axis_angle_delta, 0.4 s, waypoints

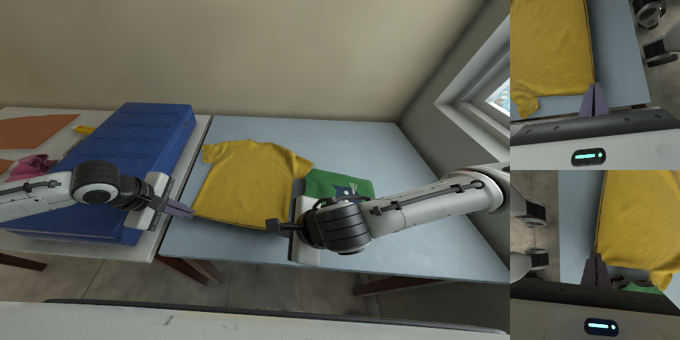R 330 -64 833, 31 20 -93, 95 -13 29, 3. L 371 219 832, 24 -28 -93, -95 14 -28, 3. Base. Head 3 50. Camera 147 4 1316, 64 3 -77, 5 -100 0

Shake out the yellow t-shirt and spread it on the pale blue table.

right position: -1.2 0.1 -0.4; rotation: 0.02 1.00 -0.02 1.3; gripper: 0.0
left position: -1.0 0.1 -0.4; rotation: 0.23 0.97 0.02 1.4; gripper: 0.0
base: 0.0 0.0 0.0
head: 0.0 -0.1
